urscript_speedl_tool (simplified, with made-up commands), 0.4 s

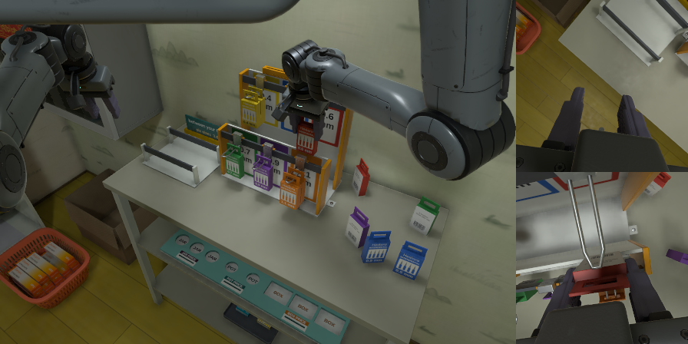R 119 500 742, 15 96 23, 84 0 -54, 51. L -365 432 729, 1 94 34, 100 0 -2, 40. Base. Camera 753, -1 65 76, 100 1 0

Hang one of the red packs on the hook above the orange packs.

right: speedl(in_tool([0.077, 0.001, 0.032, 0.00, 0.00, 0.00]), a=5)
right: rq_move(121)
left: speedl(in_tool([0.000, 0.000, 0.000, 0.00, 0.00, 0.00]), a=5)
left: rq_move(146)
set_base([0.000, 0.000, 0.000])
